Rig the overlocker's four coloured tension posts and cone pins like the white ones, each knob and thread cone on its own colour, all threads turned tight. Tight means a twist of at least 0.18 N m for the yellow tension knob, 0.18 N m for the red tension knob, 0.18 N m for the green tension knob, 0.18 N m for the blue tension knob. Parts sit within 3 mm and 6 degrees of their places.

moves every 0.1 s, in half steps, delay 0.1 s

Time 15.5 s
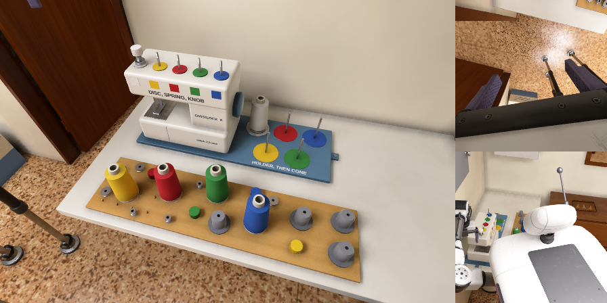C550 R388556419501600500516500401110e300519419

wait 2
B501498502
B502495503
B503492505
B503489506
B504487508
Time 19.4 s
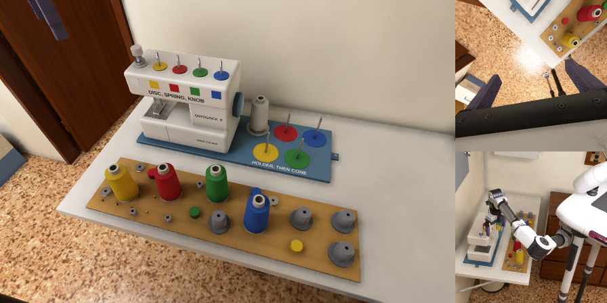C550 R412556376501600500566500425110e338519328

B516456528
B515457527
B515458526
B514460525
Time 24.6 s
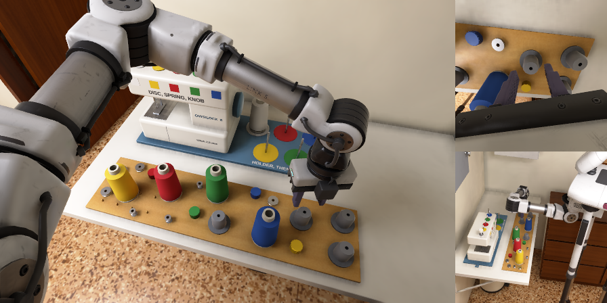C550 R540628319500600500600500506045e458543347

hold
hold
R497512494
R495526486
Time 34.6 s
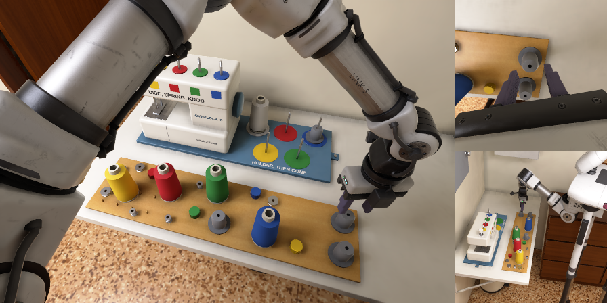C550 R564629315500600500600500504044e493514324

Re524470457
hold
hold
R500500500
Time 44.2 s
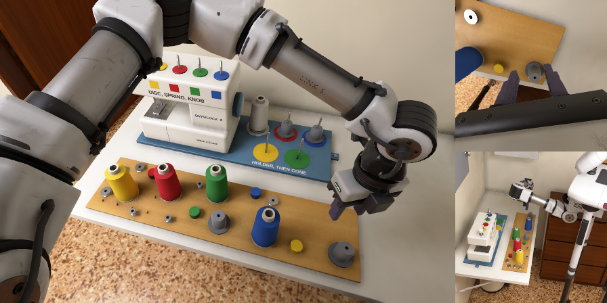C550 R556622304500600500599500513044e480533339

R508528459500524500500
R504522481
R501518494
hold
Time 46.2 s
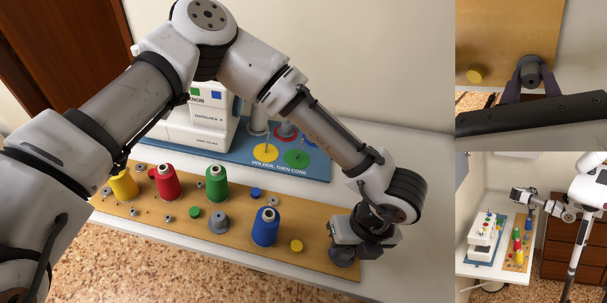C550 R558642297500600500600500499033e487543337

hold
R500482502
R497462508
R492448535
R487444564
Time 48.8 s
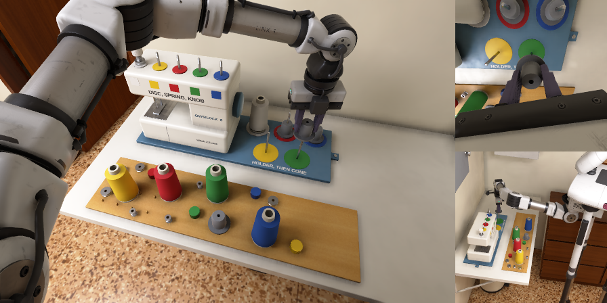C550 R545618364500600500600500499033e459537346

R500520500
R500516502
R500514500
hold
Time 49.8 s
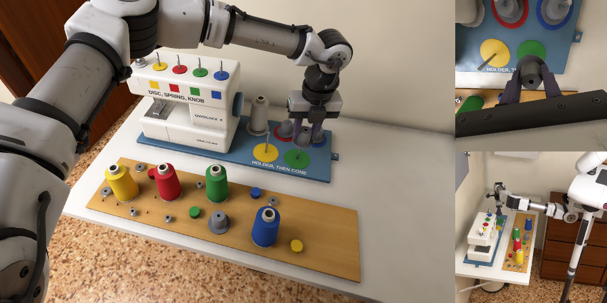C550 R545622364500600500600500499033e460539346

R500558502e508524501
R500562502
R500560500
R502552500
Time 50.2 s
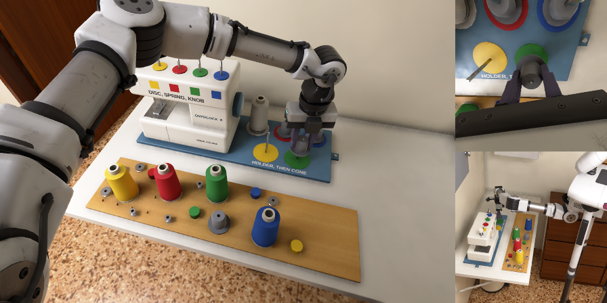C550 R545632364500600500600500499033e461544347

R502536500
R500522500500500500511
hold
hold
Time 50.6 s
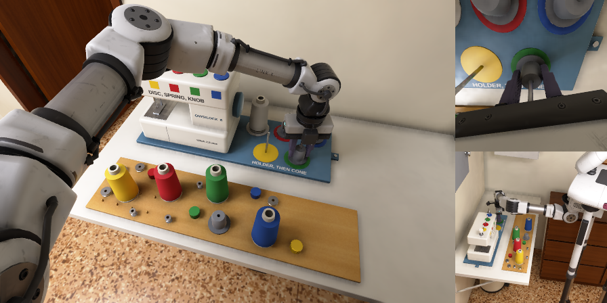C550 R545640364500600500600500499033e462549347

hold
hold
R500500500
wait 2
R500480500
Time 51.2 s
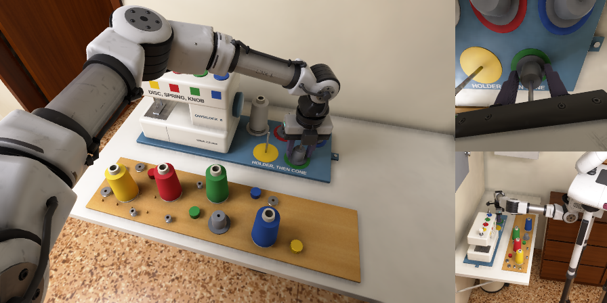C550 R545641364500600500600500499044e462549347

R500456500e490470499
R496424498500496500500e488452499
R491406491500492500500e480442498
R480398480500486500500e463432496
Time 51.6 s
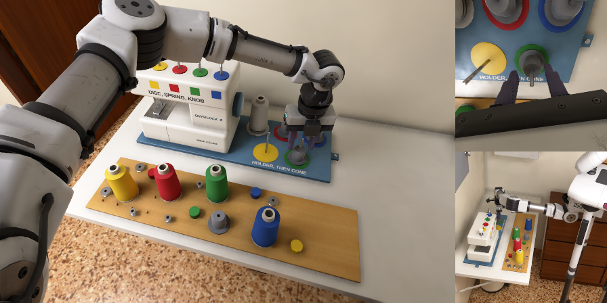C550 R545630364500600500600500500044e461544347

R462404466500484500500e453432495
R444424450500482500500e437434493
R431446437498480500500e428440489
R420472430498480502500e417466493
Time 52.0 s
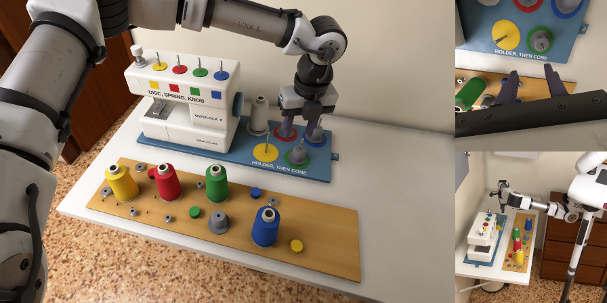C550 R536612356500600501599500512044e452531346

R418490426498480502500e417494497
R416506424500480500500e419500494
R416518424500480500500
R418526424498480500500e427520494
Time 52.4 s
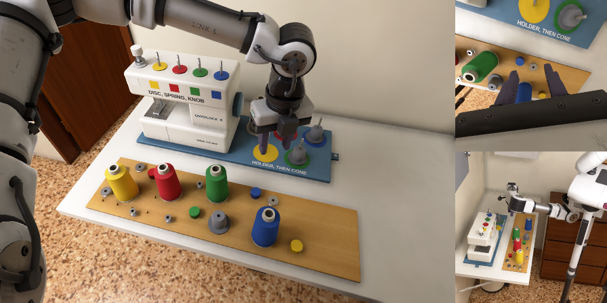C550 R520610341500600501597499526044e435526344

R420534426498480502500e431528495
R420540430498480500500e436516489
R422542432500482500500e446504486
R425546434500482500500e452510487
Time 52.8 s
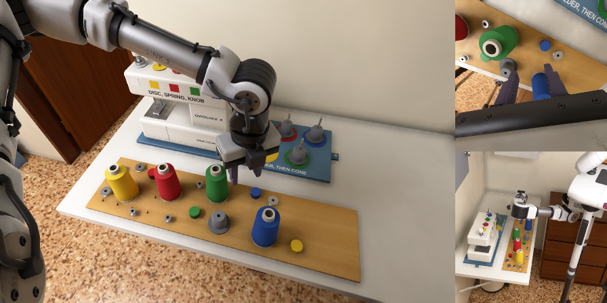C550 R504617327501600500592499539044e421529342

R433548439498482502500e461516492
R449544455498484502500e473516495
R469534471498488500500e486514497
R485524488500494500500e494512501
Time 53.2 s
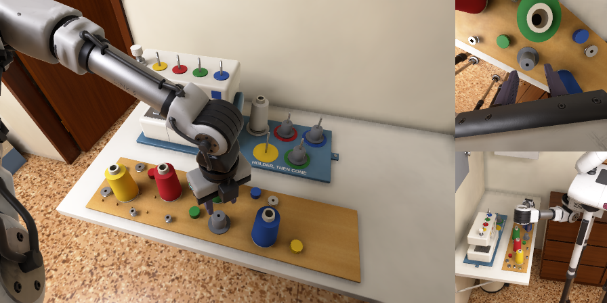C550 R492626316500600500587500549044e413531340

R496518496
hold
hold
R500500500
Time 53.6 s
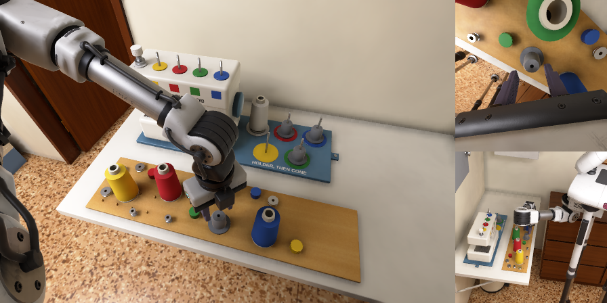C550 R491629315500600500586500551044e412533341

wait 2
Re510480499
Re526448495
Re541424490
R500500500500498500500e547418485
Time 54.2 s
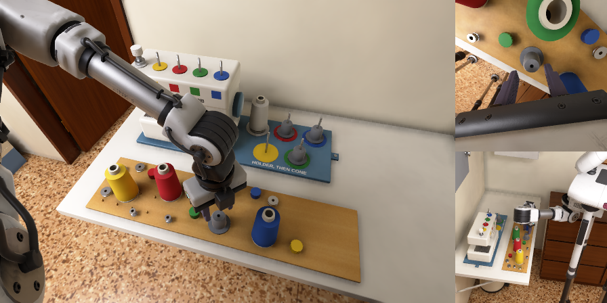C550 R491629315500600500586500550044e414529340

Re550420483
Re552424480
Re552430478
Re544446479
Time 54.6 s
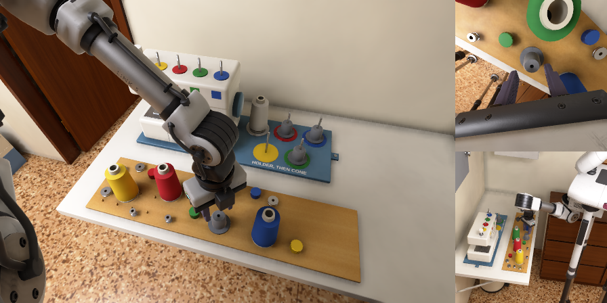C550 R491629315500600500586500551044e424513337

hold
R500498500
hold
hold
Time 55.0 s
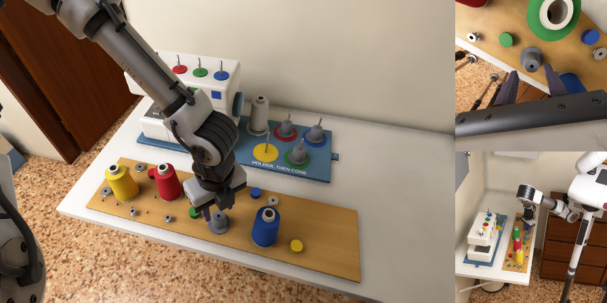C550 R491629315500600500586500551044e430506334

hold
R500516502e494526515
R502530504e487554528
R502540504e483572532
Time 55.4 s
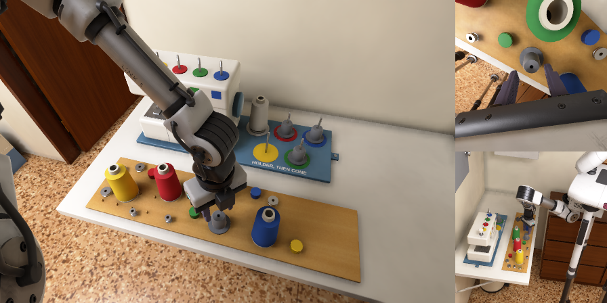C550 R491631315500600500586500551044e430507335

R500542502e479576530
R498542500e477578527
R500538500500500500495e480574520
R500526500e481556512
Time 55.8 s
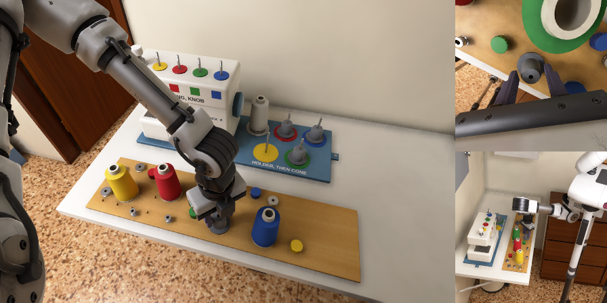C550 R491639315500600500586500551044e425522341

R500512500e485536506
Re488518503
R500500500500500500495
hold
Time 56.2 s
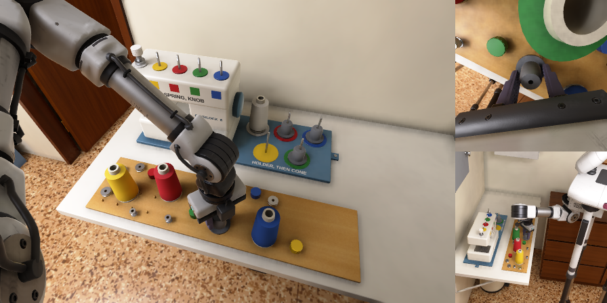C550 R491642315500600500586500551034e422531343

R500502500500500500495
hold
hold
hold
R500478498e483498496
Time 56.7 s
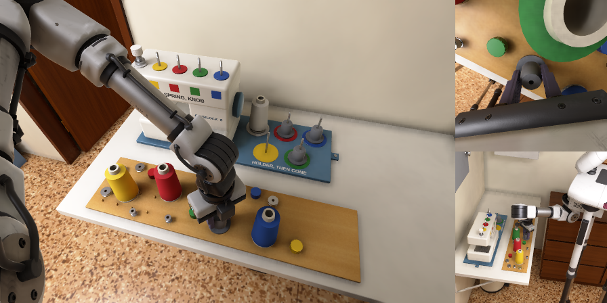C550 R491642315500600500586500551033e422531343

R500450498e468494487
R500418498e452488481
R500398502e449478475
R503390506e451482475
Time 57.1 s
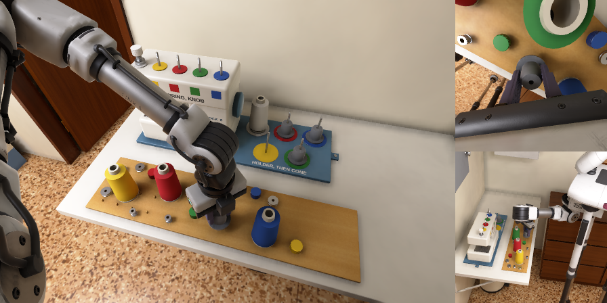C550 R491633315500600500586500551033e416530341

R508398515500496500500e462494480
R525418542500494500500e487494491
R544440572500490500500e514490503
R556464593500490500500e535496512
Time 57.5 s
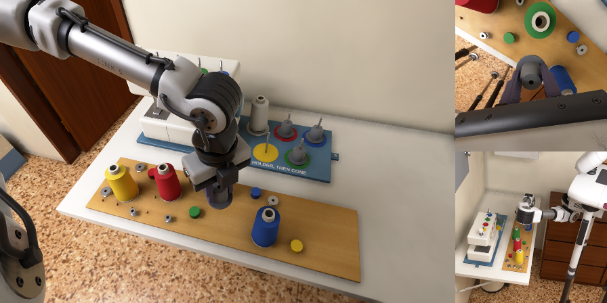C550 R493612319500600500585500553033e408527337

R561480600500490500500e544506519
R561494604500490500500e551514523
R561502604502490500500e553516523
R561510604502490500500e557522522
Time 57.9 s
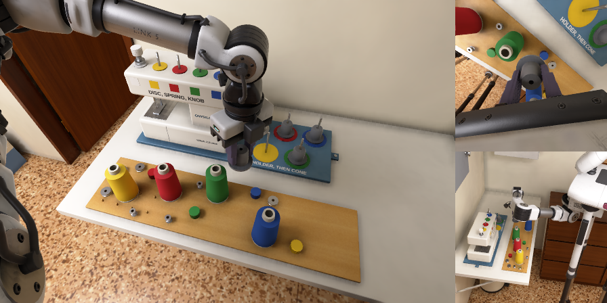C550 R506608341500600499580501560033e420529342

R561512604502492498500e561526522
R559520602502490498500e565532521
R556522595502490498500e562532518
R544526574502492500500e554528512
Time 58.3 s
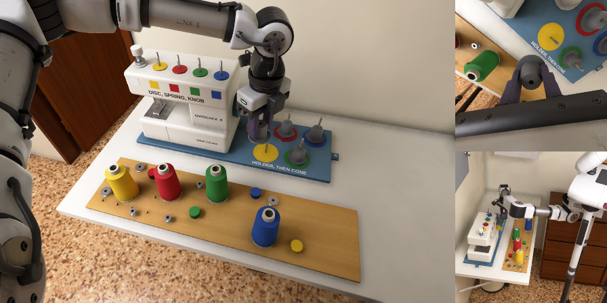C550 R517610359500600499577500564033e429533345

R530526551502494500500
R515522527
R505518510
hold
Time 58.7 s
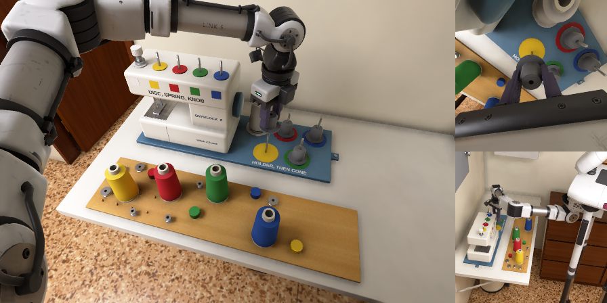C550 R523615370500600500574500568033e438538347

R500504498
hold
hold
hold
R500512500
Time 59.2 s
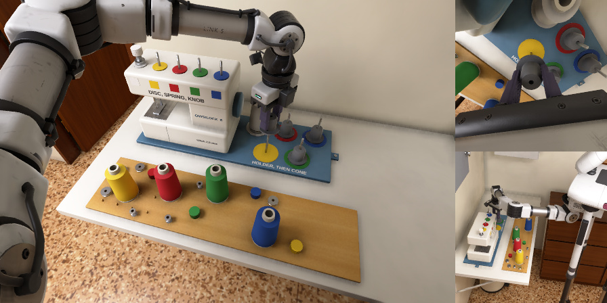C550 R523616370500600500574500567033e438539347

R500522500
R500526498
R500520500
R500516500
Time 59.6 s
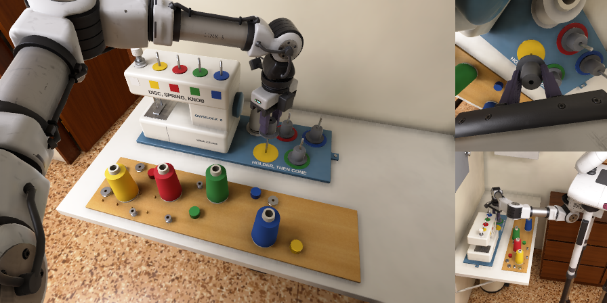C550 R523621370500600500574500567033e438541348

R500514500
hold
hold
hold
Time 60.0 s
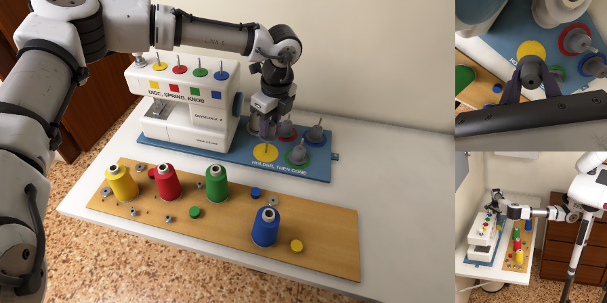C550 R523622370500600500574500567033e438542348

R500518500e506504501
R500540502e504514502
R500558502e508526503
R500564500
R500560500
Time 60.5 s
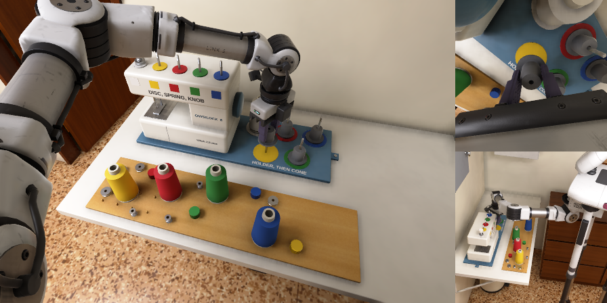C550 R523629370500600500574500567033e439545348

R500552500
R500536500
R500522500500500500511
R500510500
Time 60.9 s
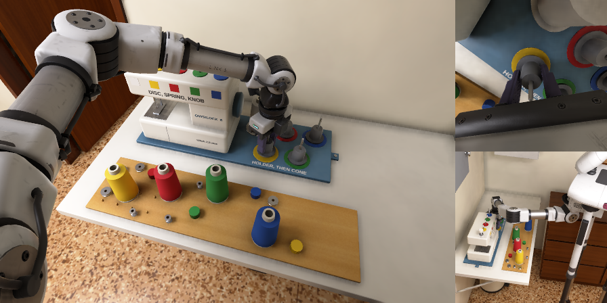C550 R523640370500600500574500567033e440551349

hold
hold
hold
hold
R500476500
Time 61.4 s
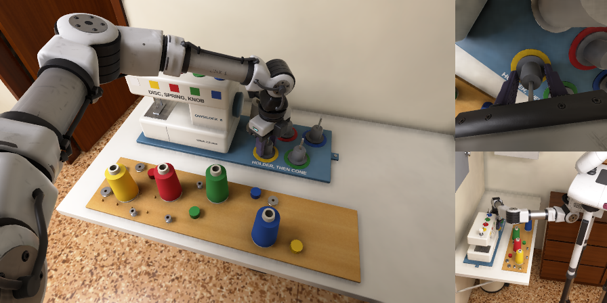C550 R523641370500600500574500567044e441552349

R500450500e494466499
R500418500e490450497
R500400496500502500500e487446495
R496396478500508500500e479442492
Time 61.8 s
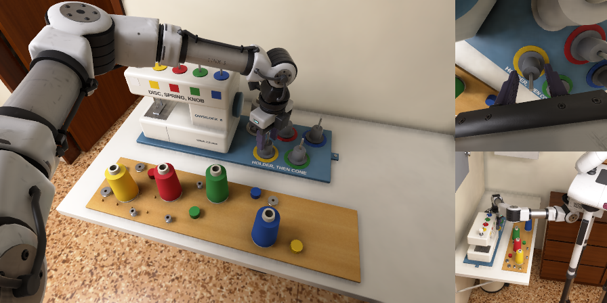C550 R523632370500600500574500567044e439546348

R491406455500516500500e477442490
R484426427500526500500e471452489
R482446405498534500495e466458487
R479466392498538502500
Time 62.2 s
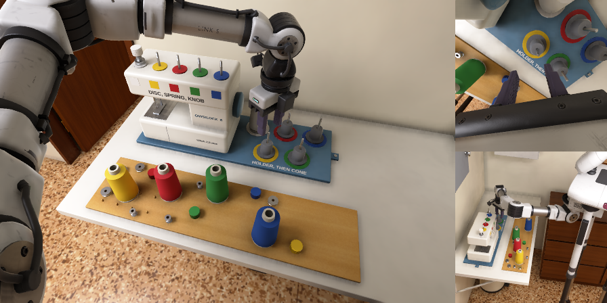C550 R522613362500600501580499560044e434535346

R478476386498540502500
R478488384500540500500
R476494384498540500496e485486494
R478502386498540500500e496488496
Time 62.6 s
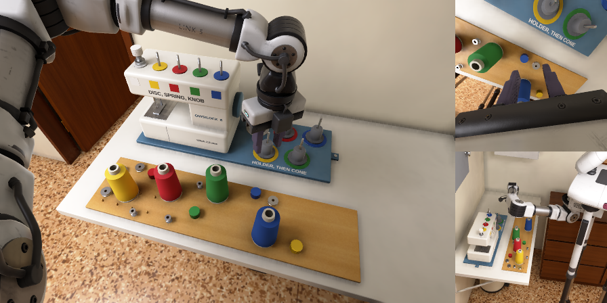C550 R517607340500600501593500536039e429530344

R479508394498538502500e504492500
R483514417500532500500
R488518445498524500500
R495518472498512500500
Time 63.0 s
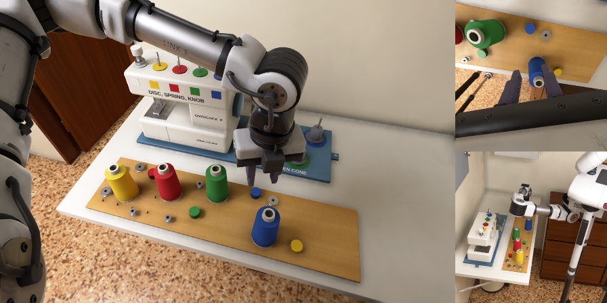C550 R513608319500600501599500511035e429529344

R499518490
hold
R500504500500500500500
hold
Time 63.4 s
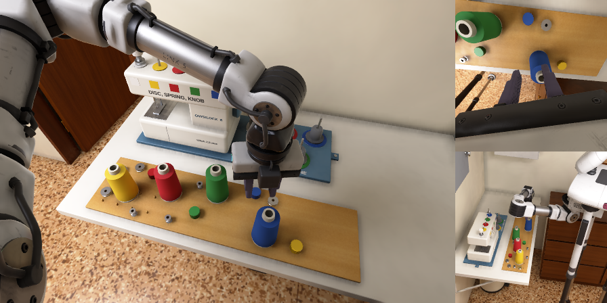C550 R513611315500600500600500505035e430531345

hold
hold
R504488498
R507476489
R515476472500502500500
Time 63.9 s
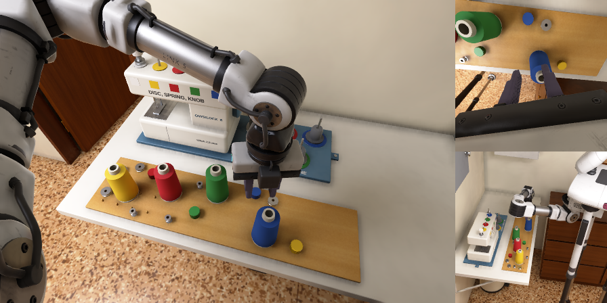C550 R513611315500600500600500505035e430530345

R522488457500504500500
R520506462500506500500e543496504
R514518476500506500500
R505520491
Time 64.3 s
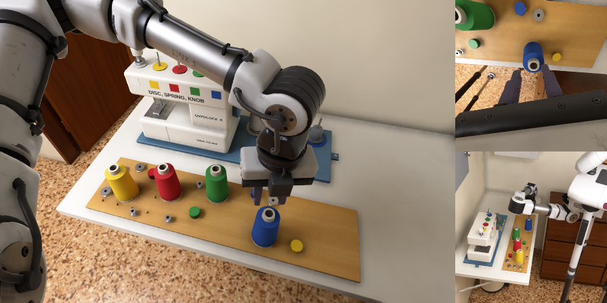C550 R517608309500600500600500503035e436529345

R502516498
hold
hold
R500500500
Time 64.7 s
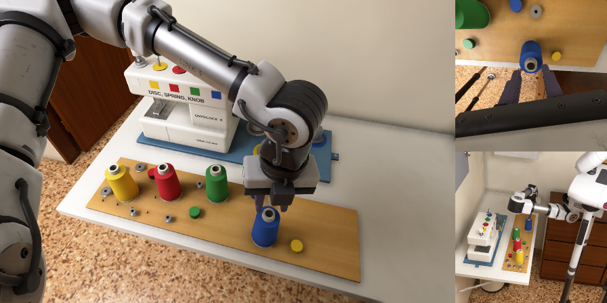C550 R517611308500600500600500501035e438530346

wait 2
R500514500
R500530500
R500542500
R500540500500500500495
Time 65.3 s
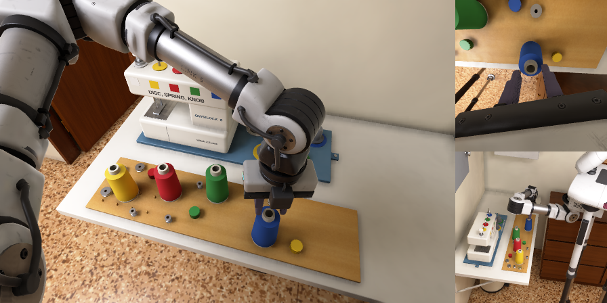C550 R517616307500600500600500501035e439533346

R500528500
hold
R500504500
hold
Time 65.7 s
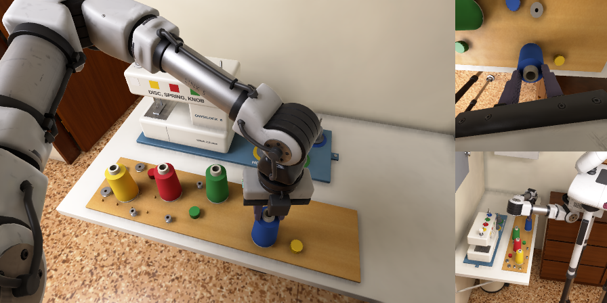C550 R517620307500600500600500501031e440535347

R500500500500500500495
R500500500
R500500500500500500495
hold
